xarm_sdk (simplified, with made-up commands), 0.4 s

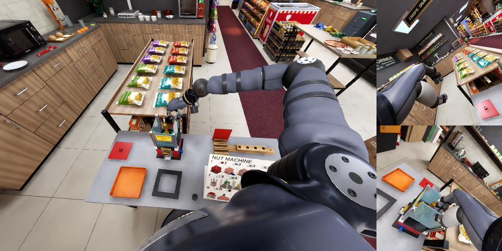R 528 -163 336, 5 7 -100, 53 84 8, 0, tips 15 38 124, 24 54 125, 6 53 126, -10 41 62, -21 40 56. L 459 371 561, 52 -25 -82, -74 35 -57, 35, tips 15 -22 124, 24 -71 125, 7 -71 125, -10 -40 66, -22 -39 59. Base. Head -27 52. Camera 117 -33 826, 55 -28 -79, -45 -89 0
right.set_servo_cartesian([527.6, -162.6, 336.1, 175.2, 0.2, 147.6])
right.set_gripper_position(3)
right.move_thumb(14.6, 38.0, 124.1)
right.move_index(23.7, 53.8, 124.9)
right.move_middle(6.3, 52.9, 126.0)
right.move_ring(-9.6, 41.2, 61.8)
right.move_little(-21.2, 39.6, 56.2)
left.set_servo_cartesian([458.9, 370.7, 561.0, -145.2, -0.1, -115.3])
left.set_gripper_position(307)
left.move_thumb(15.4, -21.7, 124.2)
left.move_index(23.8, -71.4, 124.9)
left.move_middle(6.7, -71.4, 125.0)
left.move_ring(-10.0, -40.4, 66.1)
left.move_little(-21.6, -39.3, 59.3)
base.move(0.0, 0.0, 0.0)
head.move(-26.6, 52.1)

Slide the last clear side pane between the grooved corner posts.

right.set_servo_cartesian([527.1, -163.4, 310.9, 175.2, 0.1, 149.9])
right.set_gripper_position(0)
right.move_thumb(14.6, 41.6, 122.9)
right.move_index(23.3, 52.5, 125.2)
right.move_middle(5.7, 50.5, 124.8)
right.move_ring(-9.7, 40.4, 62.5)
right.move_little(-21.0, 39.7, 56.5)
left.set_servo_cartesian([458.9, 370.5, 561.2, -145.2, -0.1, -115.3])
left.set_gripper_position(304)
left.move_thumb(15.5, -21.8, 124.2)
left.move_index(23.8, -70.6, 124.9)
left.move_middle(6.7, -71.3, 125.0)
left.move_little(-20.9, -39.4, 58.9)
